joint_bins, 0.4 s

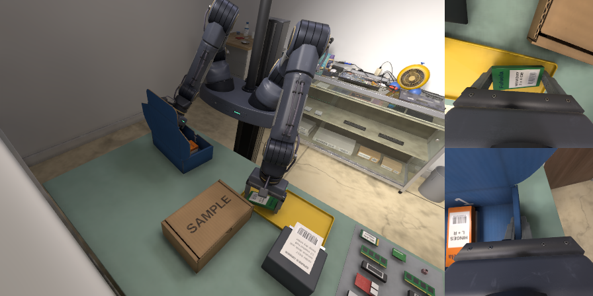R joints -51 70 -42 119 8 -19 36, 490 -113 845, 59 -11 -80, -18 -98 0, 9. L joints 11 51 -20 82 -5 40 -13, 509 394 837, -1 1 -100, 11 -99 -1, 98. Torso joints 568. Base. Camera 959 497 1405, -66 -42 -63, -60 80 10

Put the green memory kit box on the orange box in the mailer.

128 128 128 128 128 128 128 15 108 105 125 139 123 144 135 224 128 128 128 128
